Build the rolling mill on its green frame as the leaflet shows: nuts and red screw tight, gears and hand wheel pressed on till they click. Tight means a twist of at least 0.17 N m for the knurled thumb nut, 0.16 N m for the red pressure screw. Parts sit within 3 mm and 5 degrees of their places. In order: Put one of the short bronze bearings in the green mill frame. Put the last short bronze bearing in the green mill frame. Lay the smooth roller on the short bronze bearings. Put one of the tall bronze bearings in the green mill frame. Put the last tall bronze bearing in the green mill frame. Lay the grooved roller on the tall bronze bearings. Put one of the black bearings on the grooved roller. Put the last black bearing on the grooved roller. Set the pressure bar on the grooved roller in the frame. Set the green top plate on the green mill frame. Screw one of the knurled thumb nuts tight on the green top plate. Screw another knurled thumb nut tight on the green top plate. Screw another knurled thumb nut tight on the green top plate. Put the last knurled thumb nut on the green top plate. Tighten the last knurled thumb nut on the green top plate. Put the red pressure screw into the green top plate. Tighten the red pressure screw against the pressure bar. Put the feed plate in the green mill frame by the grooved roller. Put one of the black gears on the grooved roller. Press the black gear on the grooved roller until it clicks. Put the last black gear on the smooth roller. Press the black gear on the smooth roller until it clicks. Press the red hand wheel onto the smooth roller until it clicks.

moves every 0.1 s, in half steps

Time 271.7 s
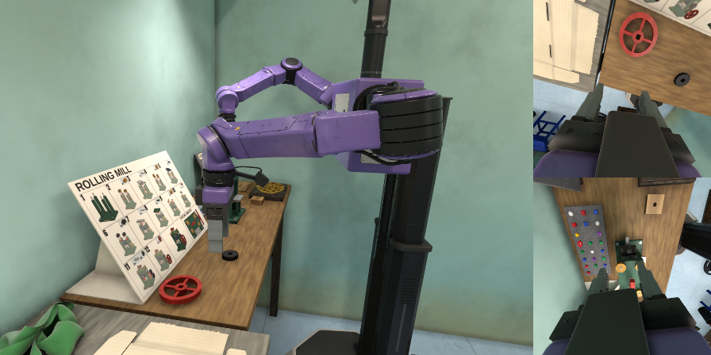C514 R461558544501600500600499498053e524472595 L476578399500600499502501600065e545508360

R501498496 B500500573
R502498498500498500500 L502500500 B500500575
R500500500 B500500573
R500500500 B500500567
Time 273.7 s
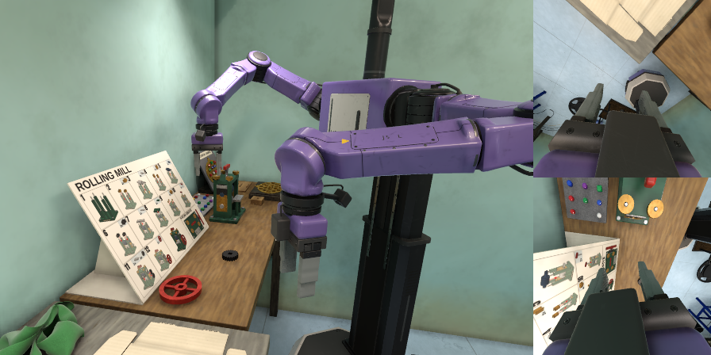C514 R454565492502600507600498509056e488473558 L512578368500600499469501595065e593508353

R551578409522576500500
R555580405522578498500
R556582403520578496500
R558582401519580494500
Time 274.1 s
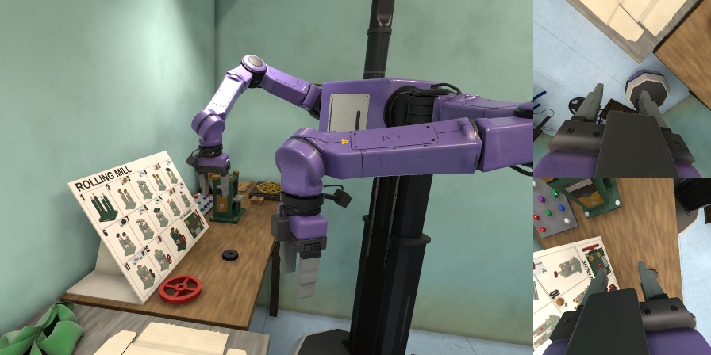C514 R462577478508598517594498467056e484479538 L512578368500600499469501595065e593508353

R560582401519580492500
R560582401519580490500
R560582401517578488503
R558582403515576487500
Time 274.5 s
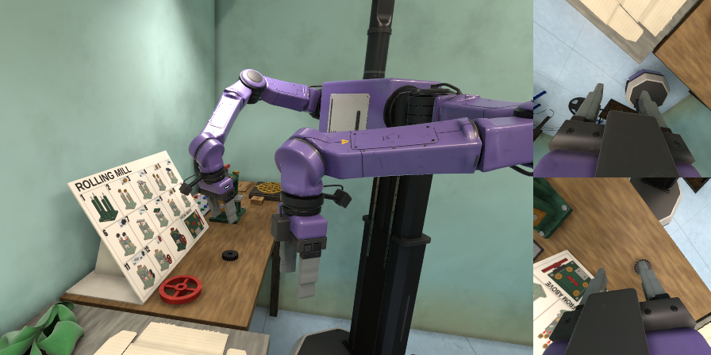C514 R471590462522595521572498431059e484493520 L512578368500600499469501595065e593508353

R551582411513568487500
R536576435509550491500
R522566462507530495500
R510544483502514498500
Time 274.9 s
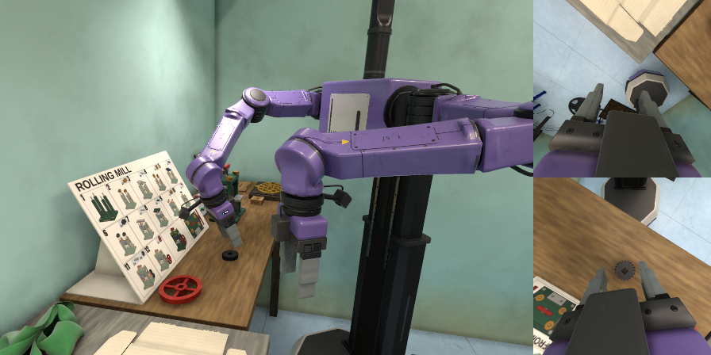C514 R477602452533592520551500414059e488507509 L512578368500600500469501595065e593508353

R503524494
hold
hold
hold
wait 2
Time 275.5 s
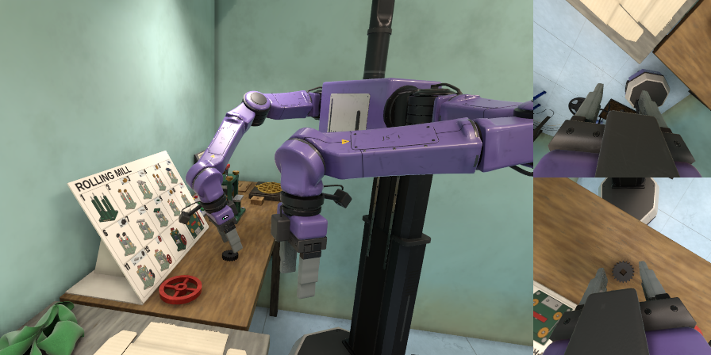C514 R477604452533593519550500413059e488510507 L512578368500600500469501595065e593508353

hold
R500500502
hold
R498500502
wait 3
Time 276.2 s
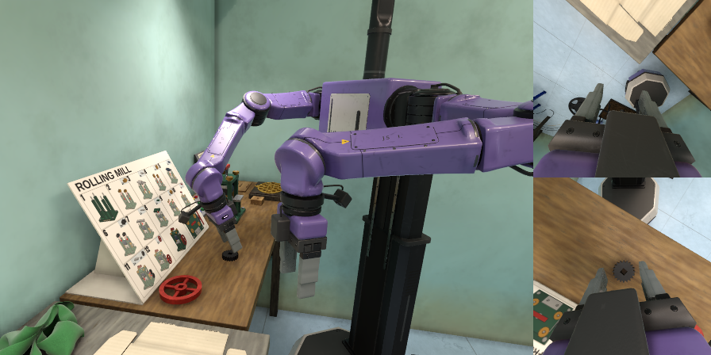C514 R477604452533593519550500414059e488510508 L512578368500600500469501595065e593508353

R500504502500490500500
R500508502500480500500
R500512502500470500500
R498516500500464500500
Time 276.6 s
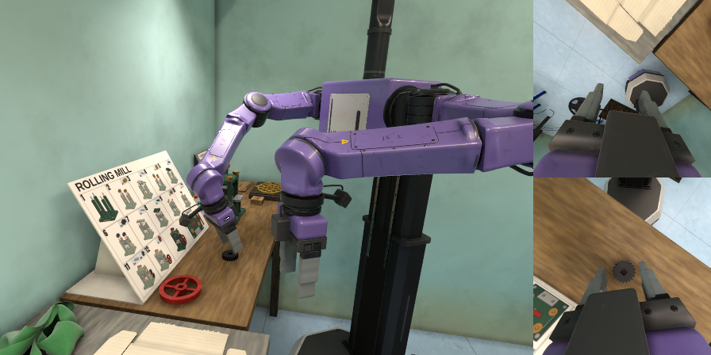C514 R477605452531593522559500419059e489511506 L512578368500600499469501595065e593508353

R498520500500462502500
R496524500500464502500
R498530500500474500500
R498532500500484500500
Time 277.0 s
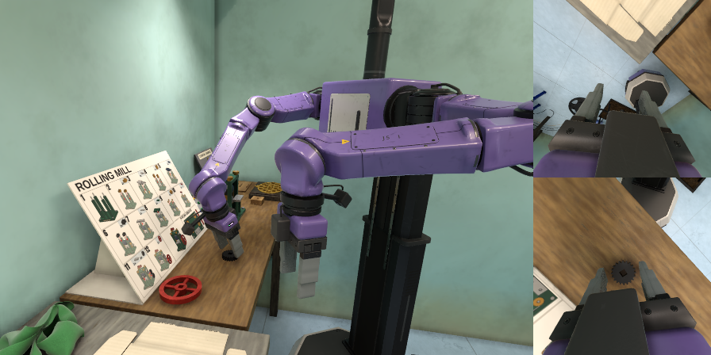C514 R477609452526593527572500431059e492514503 L512578368500600500469501595065e593508353

R500524500
hold
hold
hold
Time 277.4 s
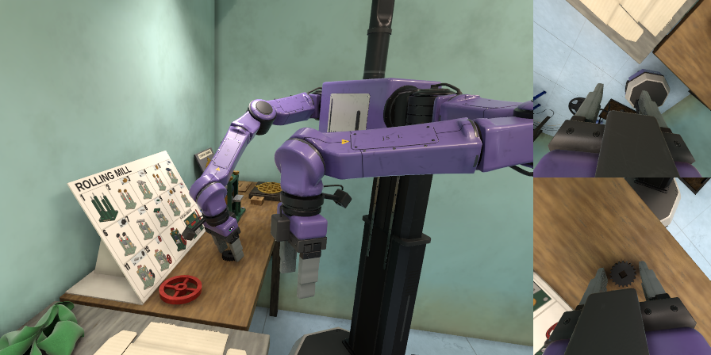C514 R476611452525593528574500432059e493516502 L512578368500600500469501595065e593508353

R500500500500500500471
hold
hold
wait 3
R500480502
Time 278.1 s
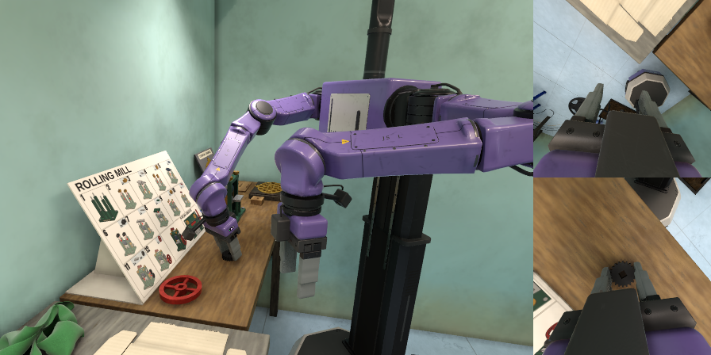C514 R476611452525593528574500432042e493516501 L512578368500600500469501595065e593508353

R500456504498500502500e485450515
R498422516492500503500
R497394528483498504500
R496376544475498508500
